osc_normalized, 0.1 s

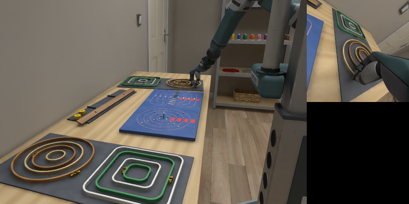R 455 449 21, 0 0 -100, 68 73 -1, 0, tips 15 40 124, 20 54 125, 4 55 125. Base. Camera -908 378 400, 92 22 -34, 23 -97 0

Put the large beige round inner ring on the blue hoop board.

[0.008, 0.007, 0.054, 0.023, -0.020, 0.001, 1.00, 0.000, 0.000, 0.000, 0.000, 0.000, 0.000, 0.000, 0.000, 0.000, 0.000, 0.000, 0.000]
